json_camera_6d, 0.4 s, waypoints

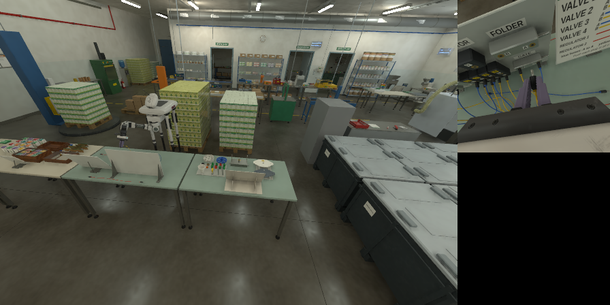R -1289 -77 1909, -14 99 -2, -98 -13 15, 13. Base. Camera 1331, 3 -83 -55
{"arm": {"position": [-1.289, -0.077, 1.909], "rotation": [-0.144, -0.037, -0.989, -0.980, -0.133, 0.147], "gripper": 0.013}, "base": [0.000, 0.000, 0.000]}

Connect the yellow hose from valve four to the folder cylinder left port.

{"arm": {"position": [-1.230, -0.032, 1.876], "rotation": [-0.064, -0.027, -0.998, -0.995, -0.073, 0.066], "gripper": 0.000}, "base": [0.000, 0.000, 0.000]}
